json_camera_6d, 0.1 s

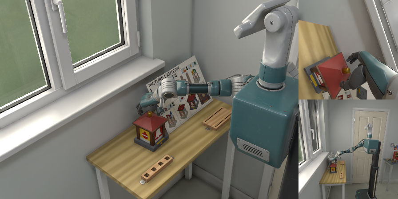R 2 66 1690, 11 59 80, -97 -11 22, 70, tips 15 4 124, 24 89 126, 7 90 126, -10 40 66, -22 39 60. Base. Camera 1192, -5 -82 -57
{"arm": {"position": [0.002, 0.066, 1.690], "rotation": [-0.218, 0.800, -0.560, -0.970, -0.113, 0.216], "gripper": 0.070, "thumb": [0.015, 0.004, 0.124], "index": [0.024, 0.089, 0.126], "middle": [0.007, 0.090, 0.126], "ring": [-0.010, 0.040, 0.066], "little": [-0.022, 0.039, 0.060]}, "base": [0.000, 0.000, 0.000]}

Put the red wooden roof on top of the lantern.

{"arm": {"position": [0.005, 0.046, 1.673], "rotation": [-0.218, 0.799, -0.560, -0.970, -0.114, 0.216], "gripper": 0.071, "thumb": [0.015, 0.004, 0.124], "index": [0.024, 0.090, 0.126], "middle": [0.006, 0.090, 0.126], "ring": [-0.010, 0.040, 0.066], "little": [-0.022, 0.039, 0.059]}, "base": [0.000, 0.000, 0.000]}
